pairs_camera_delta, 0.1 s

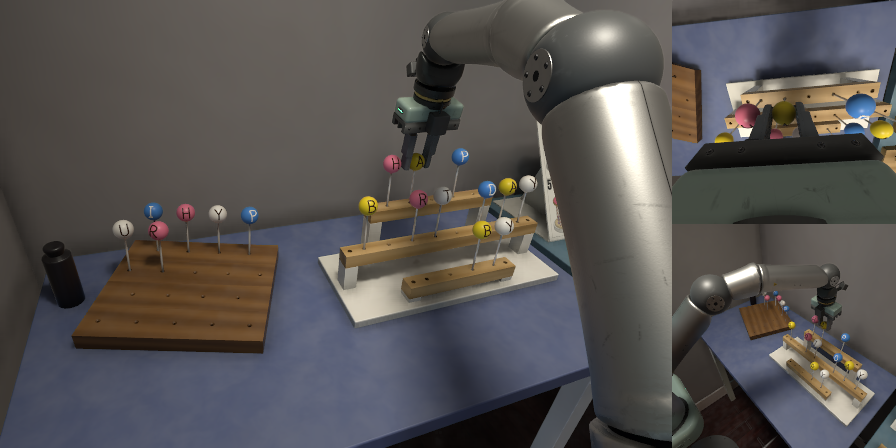R 151 -118 820, -10 77 63, 93 -14 33, 32. Base. Camera 543, 6 -85 -52

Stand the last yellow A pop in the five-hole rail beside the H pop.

position x=+0 y=+2 z=+1 grip=+6
